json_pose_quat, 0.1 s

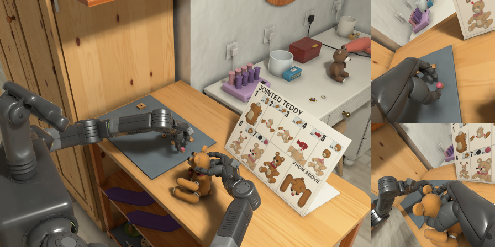R 543 22 148, -52 81 -27, 84 54 0, 34, tips 14 19 123, 14 91 124, 6 45 63, -10 43 56, -22 41 51. L 593 244 45, 4 3 -100, -85 -52 -5, 28, tips 15 -25 125, 24 -68 126, 6 -68 125, -10 -40 66, -21 -39 60. Base. Camera 27 -764 1028, 40 69 -61, 86 -51 -1
{"right": {"position": [0.543, 0.022, 0.148], "rotation": [0.529, -0.385, -0.699, -0.289], "gripper": 0.034, "thumb": [0.014, 0.019, 0.123], "index": [0.014, 0.091, 0.124], "middle": [0.006, 0.045, 0.063], "ring": [-0.010, 0.043, 0.056], "little": [-0.022, 0.041, 0.051]}, "left": {"position": [0.593, 0.244, 0.045], "rotation": [0.024, -0.872, 0.489, -0.011], "gripper": 0.028, "thumb": [0.015, -0.025, 0.125], "index": [0.024, -0.068, 0.126], "middle": [0.006, -0.068, 0.125], "ring": [-0.010, -0.040, 0.066], "little": [-0.021, -0.039, 0.060]}, "base": [0.000, 0.000, 0.000]}

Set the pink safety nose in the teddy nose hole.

{"right": {"position": [0.542, 0.022, 0.147], "rotation": [0.529, -0.385, -0.699, -0.288], "gripper": 0.019, "thumb": [0.018, 0.057, 0.109], "index": [0.021, 0.034, 0.109], "middle": [0.006, 0.044, 0.063], "ring": [-0.011, 0.043, 0.056], "little": [-0.021, 0.041, 0.051]}, "left": {"position": [0.594, 0.244, 0.031], "rotation": [0.024, -0.871, 0.491, -0.013], "thumb": [0.015, -0.026, 0.125], "middle": [0.007, -0.069, 0.126], "ring": [-0.010, -0.040, 0.065], "little": [-0.021, -0.039, 0.059]}}
